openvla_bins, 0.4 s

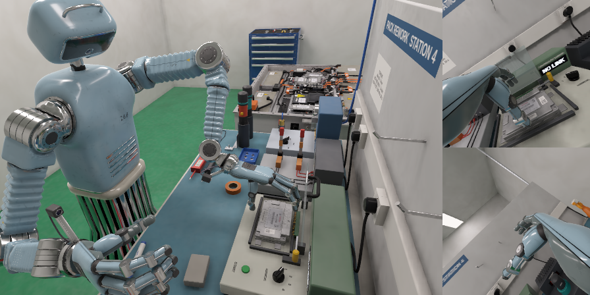R -108 146 433, 84 -42 33, 42 14 -90, 108, tips 16 23 126, 25 155 127, 7 155 127, -11 156 122, -28 156 103. L 150 171 788, 24 92 31, -91 9 41, 108, tips 18 -28 128, 24 -156 127, 6 -156 127, -12 -157 122, -28 -156 103. Camera 681, -7 -86 -51

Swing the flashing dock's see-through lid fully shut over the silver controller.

128 128 128 128 128 128 255 128 128 128 128 128 128 128 128 128 128 128 128 128 128 128 127 108 103 120 133 74 255 127 129 128 128 128 128 128 128 128 128 128 128 128 128 128
